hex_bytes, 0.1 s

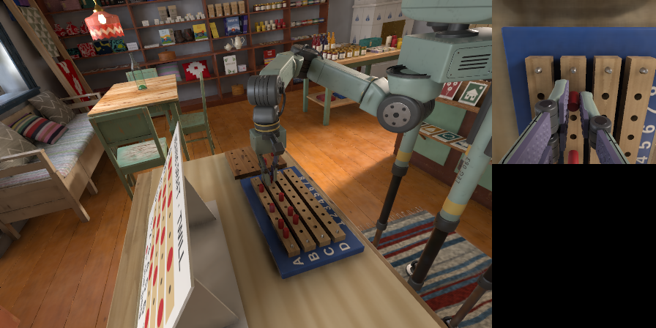R 26 401 548, 0 100 0, 96 0 27, 10. Base. Camera 472, -6 54 84, 99 11 0

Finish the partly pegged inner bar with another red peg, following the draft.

800800800800800800FFF800800800
